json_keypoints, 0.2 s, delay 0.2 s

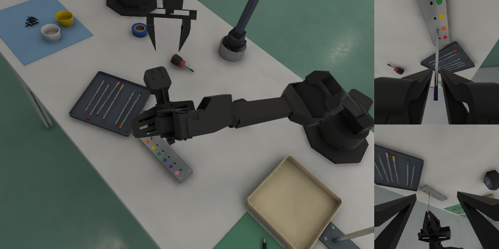R 307 -72 170, 41 40 -82, -70 71 -1, 66. L 492 44 133, -25 -59 -76, 91 -41 1, 13. Camera 785 295 713, -48 -25 -84, -63 77 14
{"right": {"points": [256.8, -120.4, 267.9, 336.8, -102.5, 170.3, 276.2, -41.5, 169.7]}, "left": {"points": [522.8, 115.6, 224.3, 507.3, 37.6, 132.9, 477.2, 51.0, 132.5]}}

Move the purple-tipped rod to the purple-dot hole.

{"right": {"points": [256.8, -120.3, 268.0, 336.9, -102.5, 170.3, 276.2, -41.5, 169.6]}, "left": {"points": [501.2, 119.9, 218.3, 502.5, 43.4, 125.3, 482.6, 45.3, 125.6]}}
